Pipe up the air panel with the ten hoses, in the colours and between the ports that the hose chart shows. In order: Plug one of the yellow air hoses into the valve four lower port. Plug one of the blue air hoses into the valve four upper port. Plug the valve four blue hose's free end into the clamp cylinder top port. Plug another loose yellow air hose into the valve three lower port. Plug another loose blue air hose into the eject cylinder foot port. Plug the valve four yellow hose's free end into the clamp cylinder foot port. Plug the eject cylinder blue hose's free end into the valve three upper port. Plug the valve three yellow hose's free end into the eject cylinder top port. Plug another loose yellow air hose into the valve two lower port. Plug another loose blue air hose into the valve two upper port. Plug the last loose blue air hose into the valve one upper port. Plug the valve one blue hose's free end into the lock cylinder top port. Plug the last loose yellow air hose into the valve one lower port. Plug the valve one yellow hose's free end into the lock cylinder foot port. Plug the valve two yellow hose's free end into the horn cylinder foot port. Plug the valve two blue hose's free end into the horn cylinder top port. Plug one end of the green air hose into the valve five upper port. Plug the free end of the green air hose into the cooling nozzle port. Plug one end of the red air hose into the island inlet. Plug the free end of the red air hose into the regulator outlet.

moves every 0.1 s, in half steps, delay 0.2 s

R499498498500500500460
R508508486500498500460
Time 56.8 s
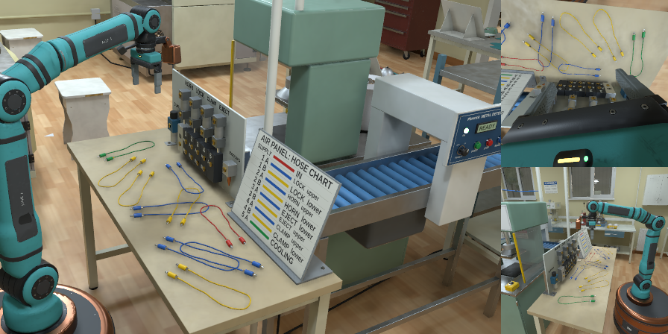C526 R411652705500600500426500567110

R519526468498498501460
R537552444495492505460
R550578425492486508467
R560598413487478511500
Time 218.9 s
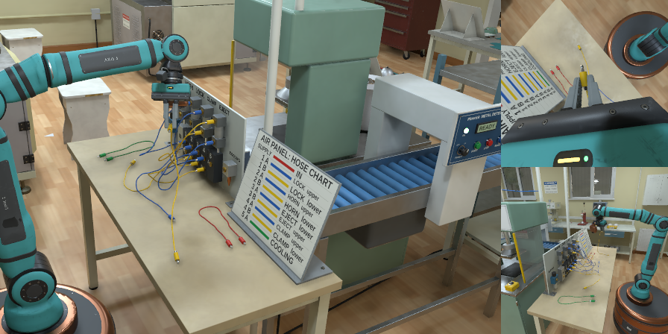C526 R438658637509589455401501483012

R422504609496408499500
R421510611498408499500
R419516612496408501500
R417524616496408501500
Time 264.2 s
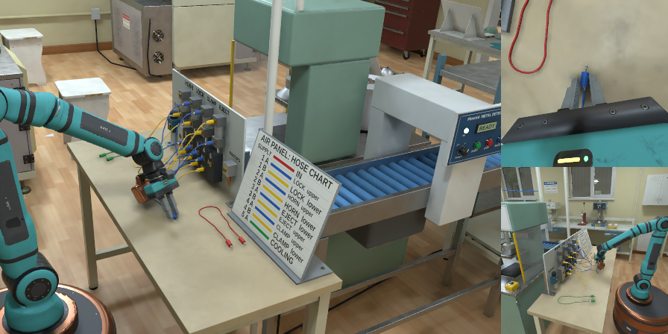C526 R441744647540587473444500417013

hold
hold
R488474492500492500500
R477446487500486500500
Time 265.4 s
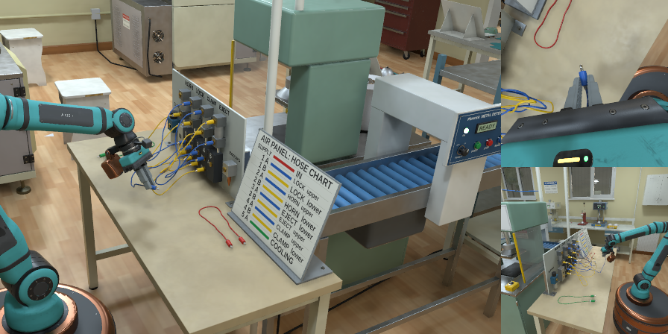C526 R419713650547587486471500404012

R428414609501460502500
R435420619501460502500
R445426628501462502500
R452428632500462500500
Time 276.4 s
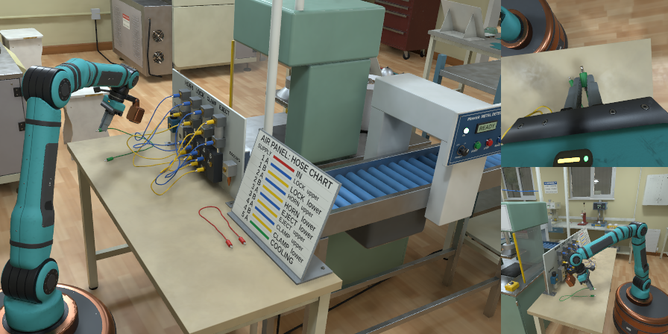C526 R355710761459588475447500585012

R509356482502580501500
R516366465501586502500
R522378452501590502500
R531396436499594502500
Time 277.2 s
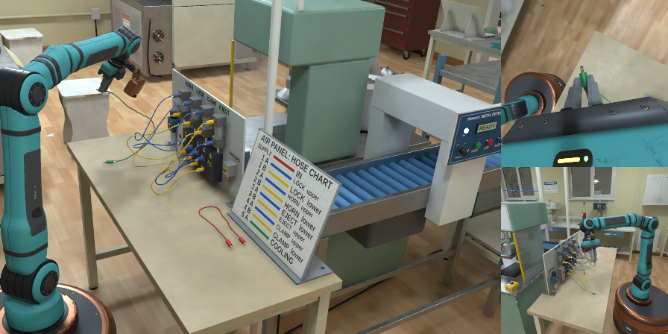C526 R362669746457587523547500589012

R566466385501588498500
R572476379500586500500
R574484377500582500500
R578494372499580502500
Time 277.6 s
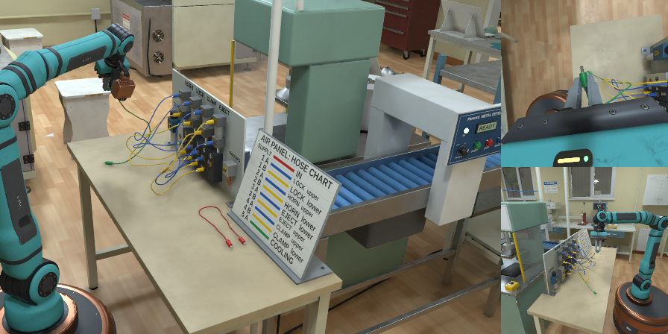C526 R373662727475587542586499552012

R578504372498578501500
R578514370496576505500
R576522370497574510500
R574530369500570515500
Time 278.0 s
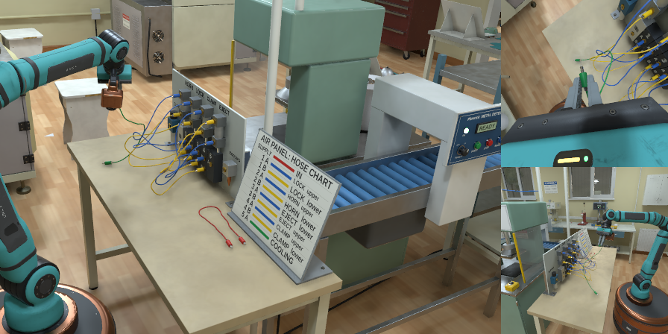C526 R386662705495587550600502506012

R572538371501566519500
R566544375504560522500
R560548382506554524500
R558552392509548526500
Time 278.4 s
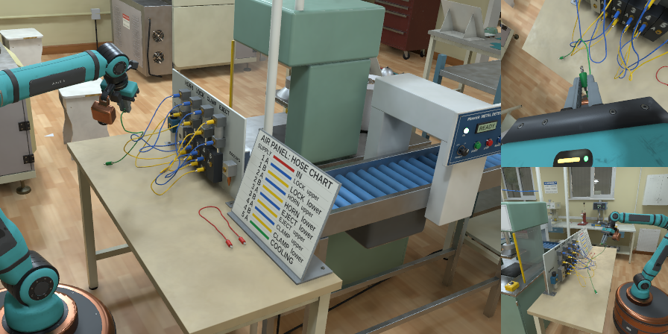C526 R399668683506586551593513467012

R555556399513542527500
R559560409516538525500
R561564415518536526500
R567570423521536529500
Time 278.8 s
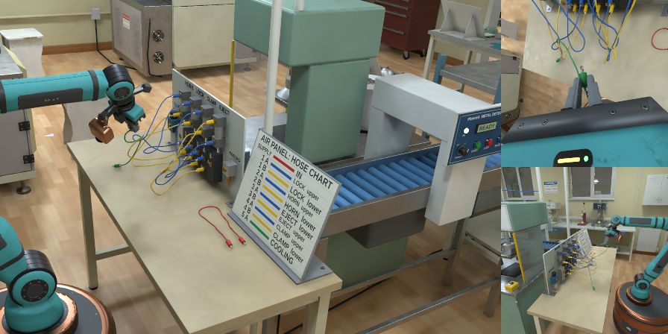C526 R408678665507582556578531445012

R578578430527536530500
R590588444531536531500
R601594466534534533500
R605596494537532531500
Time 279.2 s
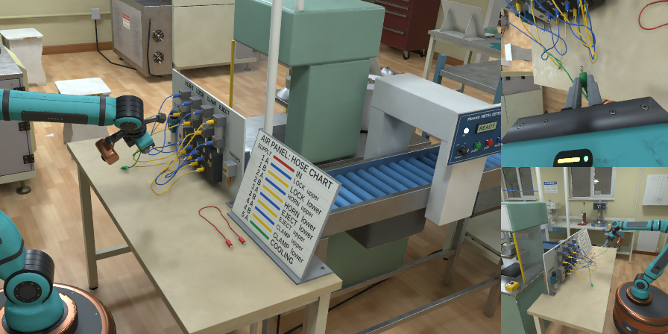C526 R421691653506574567558552437012

R607594526540526528500
R603586556537520525500
R595576585532512519500
R582562608525508515500
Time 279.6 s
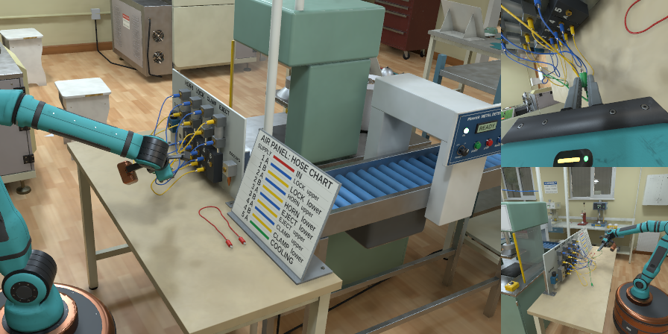C526 R440708655507558581536574444012

R566548627518504509500
R551536635513502506500
R535522634
R520514620
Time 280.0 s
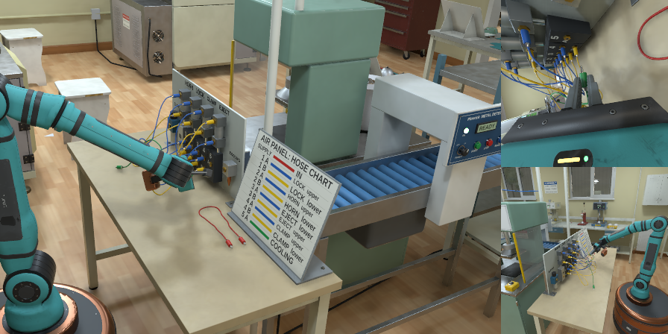C526 R453718675506548587527583452012

R510506596
R503500569501500498500
R499498539
R497496518501500498500
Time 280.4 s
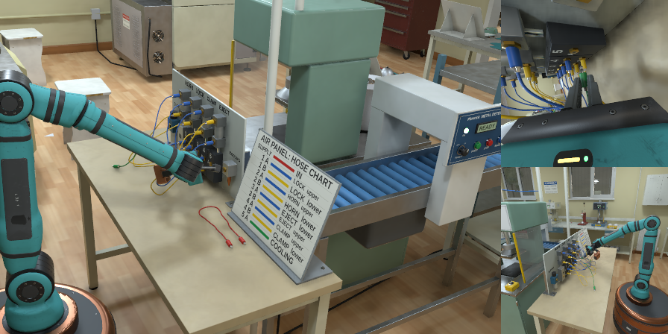C526 R457720693506547588527584453012

hold
hold
hold
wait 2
R496496501
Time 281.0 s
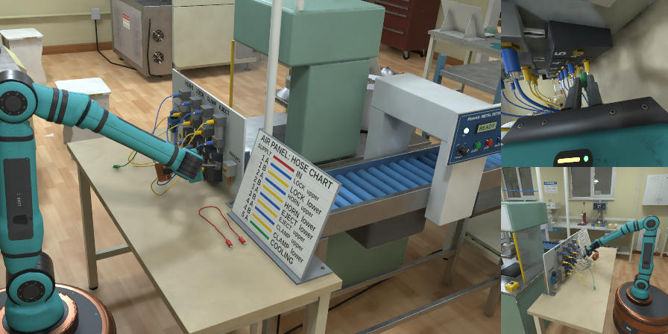C526 R457720696506547588527584453012

hold
hold
hold
R504498507
R511500513
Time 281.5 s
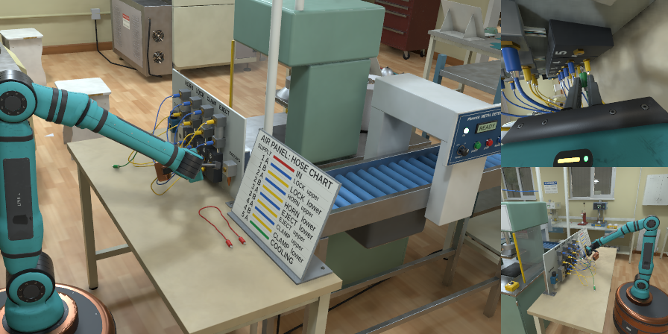C526 R456720696506547588528584453012

R518500518
R520498516
R517496513
R516498511
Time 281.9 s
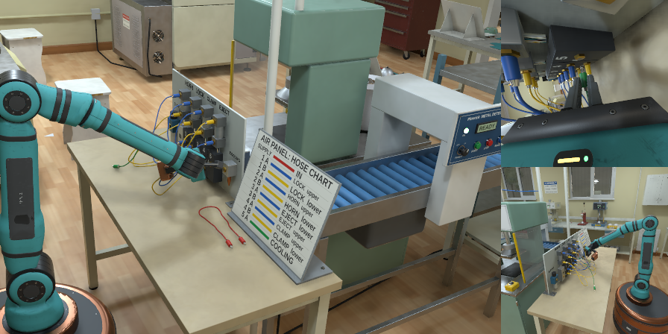C526 R459720698506547588528584453012

R514498510
R516498511501502498500
R517498515502504499500
R520498518503506497500
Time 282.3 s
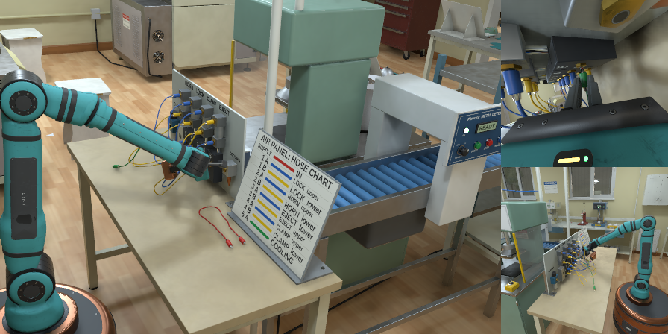C526 R462721700506547588527584453012

R521498521503506497500
R526500524504508495500
hold
R522500519
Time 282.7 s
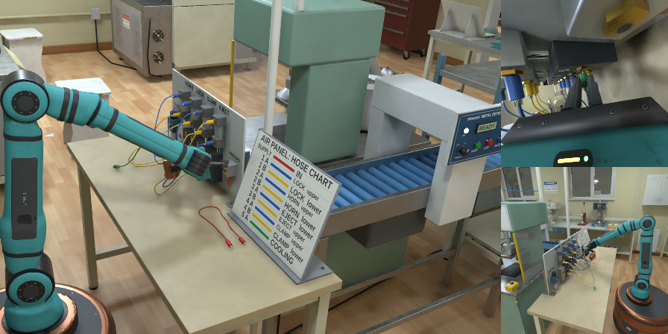C526 R463721701507547588527584453012

R510498509501502498500
R496496499499496502500
R493496496
R491494493
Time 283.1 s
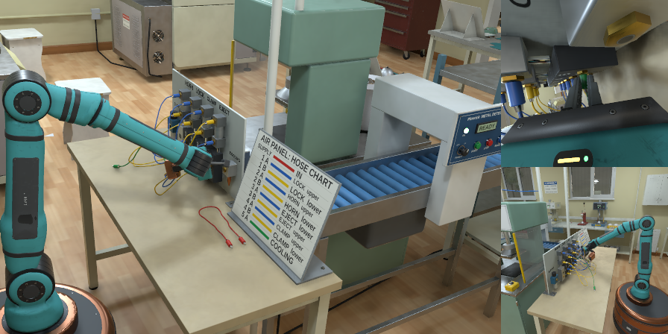C526 R464721701507547588527584453012

R491494495500498500500
hold
hold
hold
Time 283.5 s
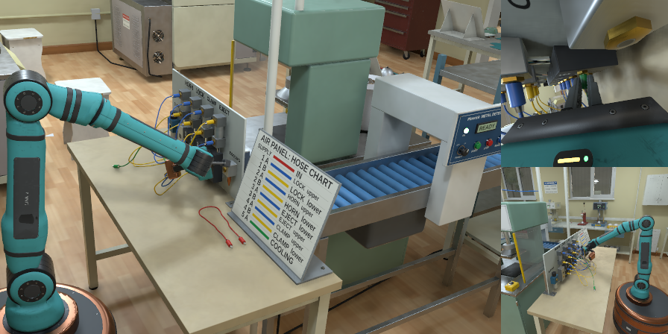C526 R464721701506547588527584453012

R496496499500500500500 B500500500
hold
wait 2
R498498499500500500500
hold
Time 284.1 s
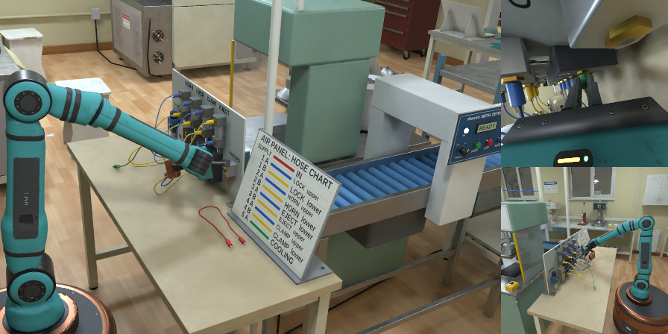C526 R464721701506548588527584452012

hold
hold
R498498499500500500510
R498498499500500500509
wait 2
R493494494
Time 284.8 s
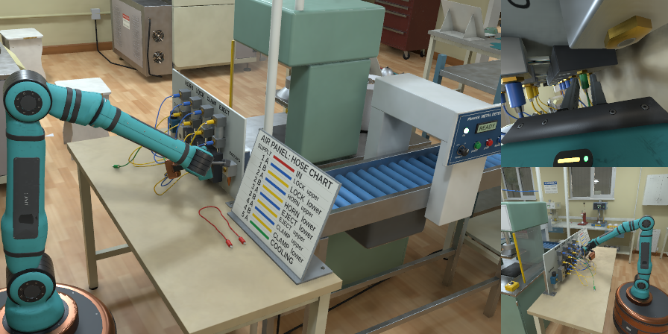C526 R464721701506548588527584452021

R479486471500498500500
R462476444
R444464411497498497500
R433454392491498493518
R427442382484494491500
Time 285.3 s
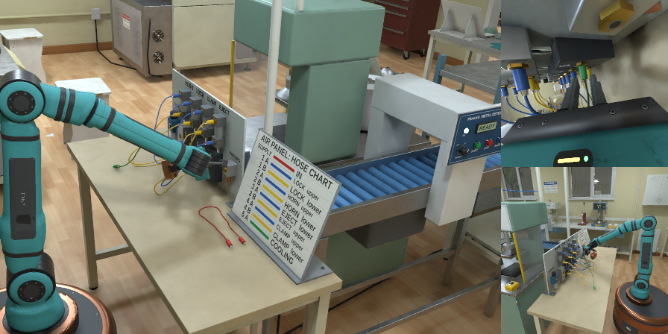C526 R459718693505548588527584453021

R423434381480490488500
R416428387475482485500
R405430396469476479500
R390436411463468471500
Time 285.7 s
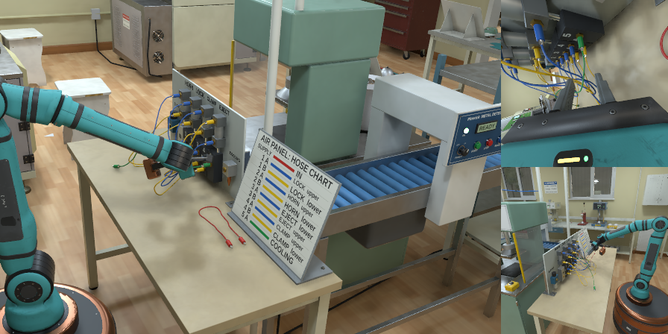C526 R446707673504556583536577446039

R379446427458460465500
R371458449458450459500
R364472472461442456500
R364488503467434455500
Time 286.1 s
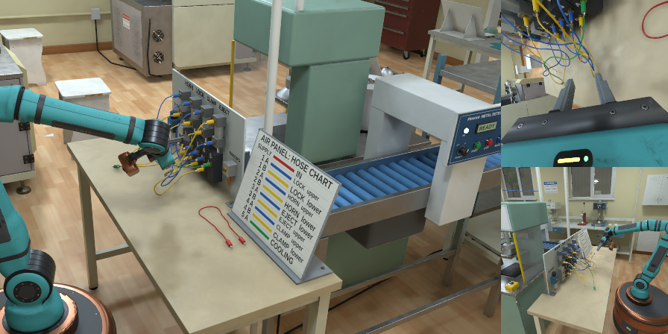C526 R426698659500573568561554442039

R367502529475430458500
R380514551482430462500
R391522563488432468500
R400528574494436471500
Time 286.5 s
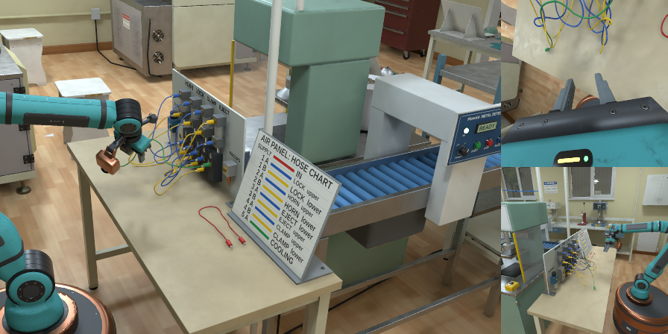C526 R404697663497584553591525466039

R406532584497436474500
R410538597500438477500
R416548607503440482500
R423558618504442487500
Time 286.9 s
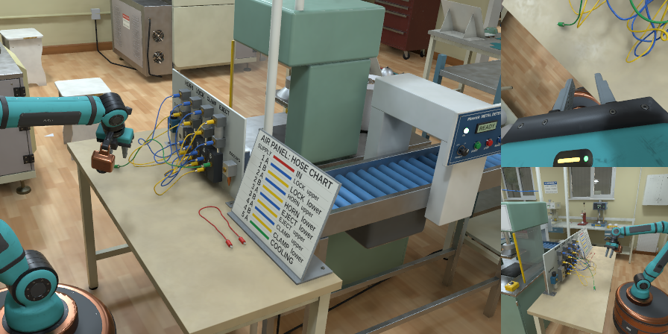C526 R387703677492587548600508502039

R434564625503446490500
R449570629504452493500
R463576631503458497500
R475578624502464499500
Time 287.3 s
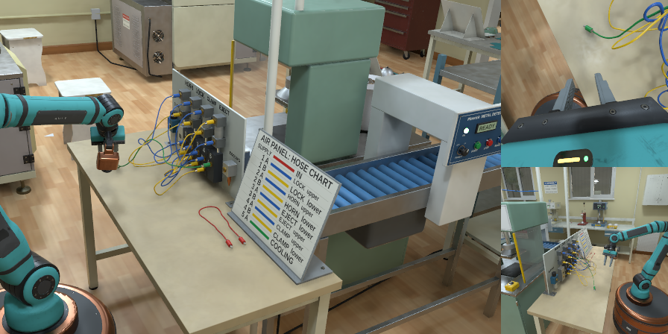C526 R375713698483588545594500535039

R484576614501470502500
R490564595501476502500
R496550574501482502500
R497532547
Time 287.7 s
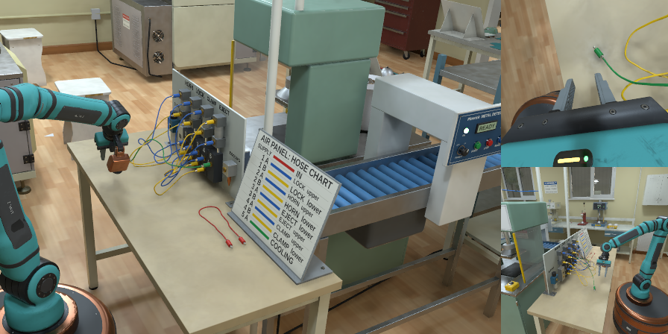C526 R372727718475588541585500552039

R500516523
hold
hold
hold
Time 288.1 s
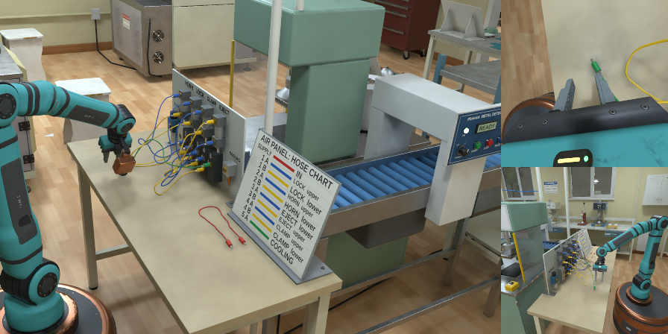C526 R372731724473587540583500556039

hold
hold
R501498498
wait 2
R501500498
R503506503495502496500
R505516512488504492500
R508524523477508485500
R508530531468512481500
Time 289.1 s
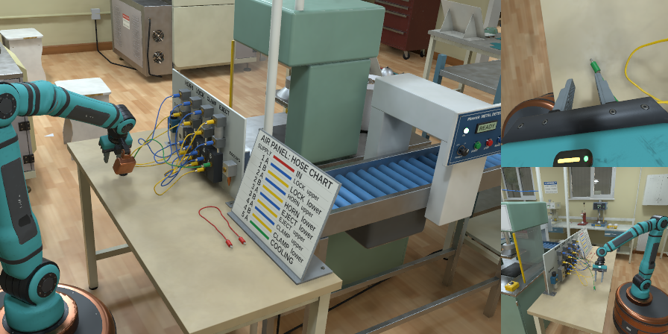C526 R372732724474588539583500556039

R511532534465514478500
R510536532467514478500
R506534524477510485500
R502530515486506492500
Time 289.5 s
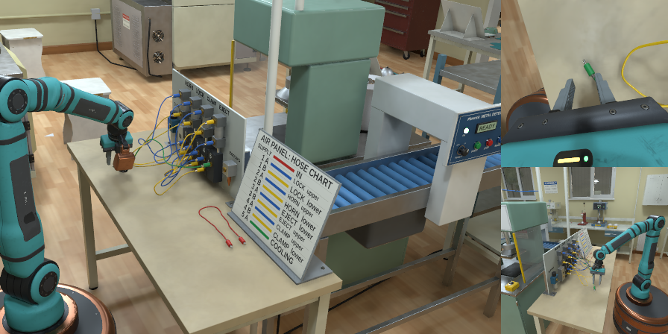C526 R374737730486596523587500550039

R498522506
R499514502
hold
R501502498500500500461
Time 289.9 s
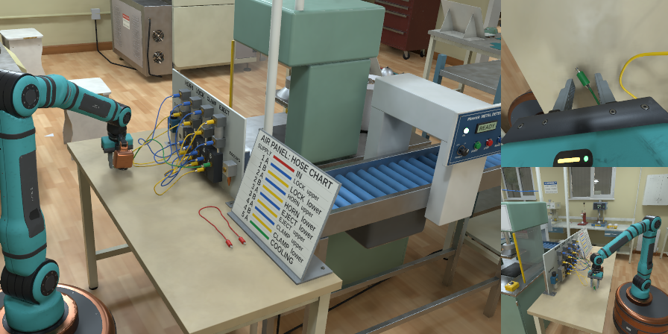C526 R375743732492599515589500546039

hold
hold
R499498498
hold
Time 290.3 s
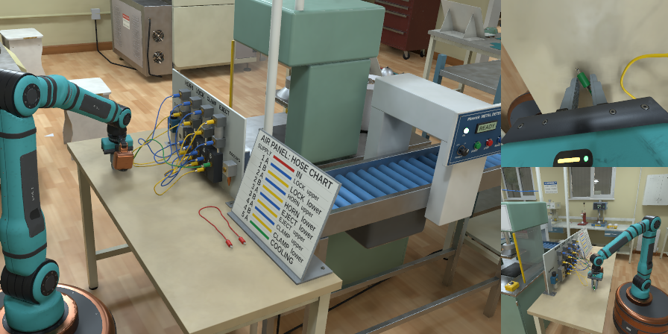C526 R375744733492599515589500546013

hold
hold
R492472506504500501500
R485444517506502502500
R479406529507502504500
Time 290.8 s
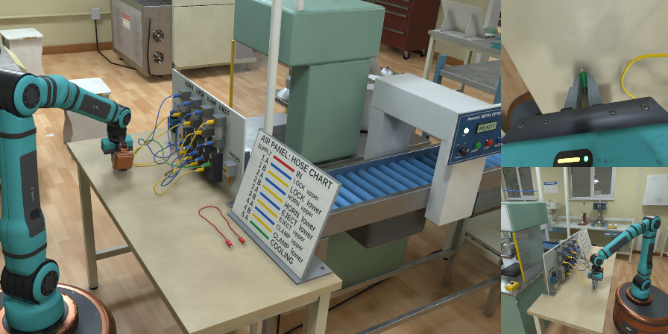C526 R374743733492598515589500546012

R478384542509504505500
R483368551509504505500
R491360554511506505500
R503354549511508505500
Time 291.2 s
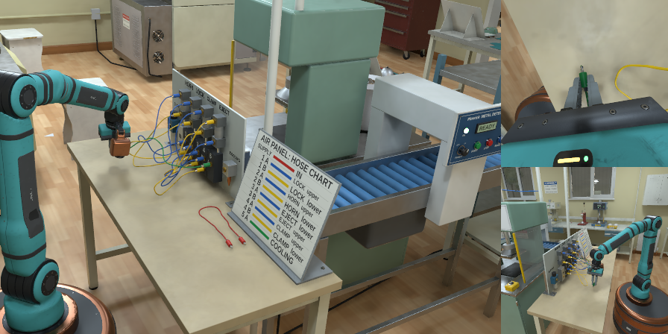C526 R371725739490597520590500545012

R511352536511512505500
R521350514511516505500
R527354493509520505500
R532366476509522505500
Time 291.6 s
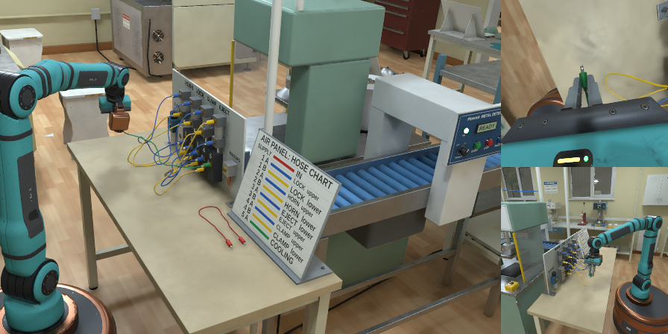C526 R372700747489596526592500539012

R530382467508520502500
R526408468506516502500
R520432474504512501500
R511460484504508501500
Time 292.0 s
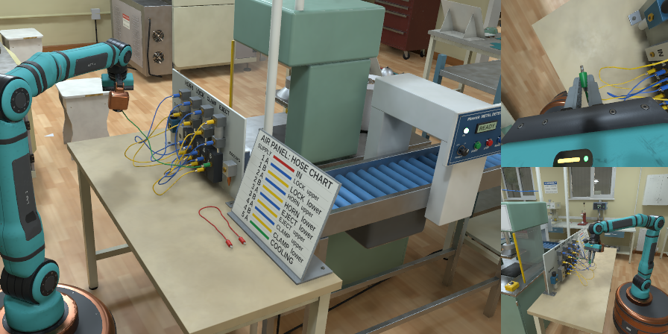C526 R377679742491594532596500527012

R505480491
hold
hold
hold
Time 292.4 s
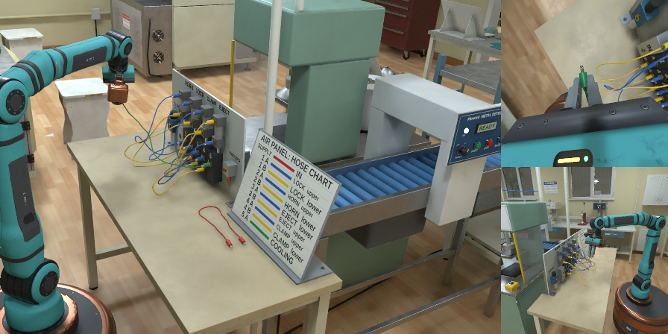C526 R379674740491594534597500524012

hold
R509486476502508501500
R518474449503518503500
R533460414507528504500
R542454389509536505500
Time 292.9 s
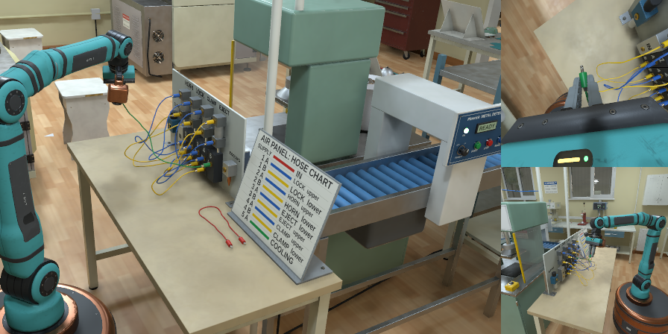C526 R380673737492593535598501520012

R551460371510542507500
R556470362509544507500
R560486359509546507500
R560498359507546506500
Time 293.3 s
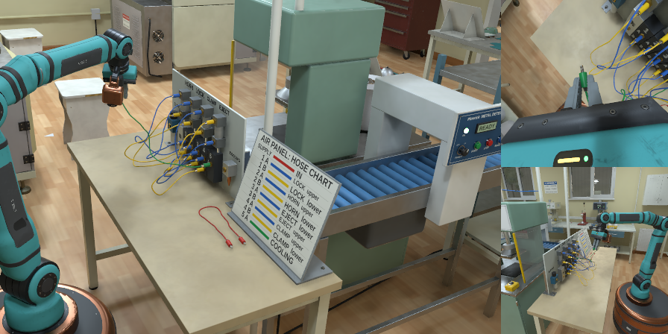C526 R388666717497591542600505497012

R562512360506546508500
R564522362506544508500
R567534365508544508500
R570544370508544508500
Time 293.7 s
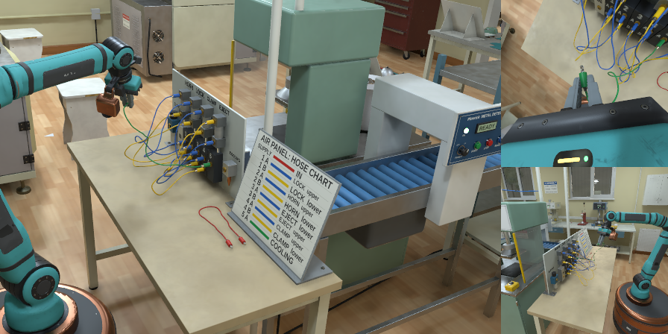C526 R399667693504589546595510471012

R576554376506546508500
R584564385507546506500
R594574402505546504500
R602582417506544502500
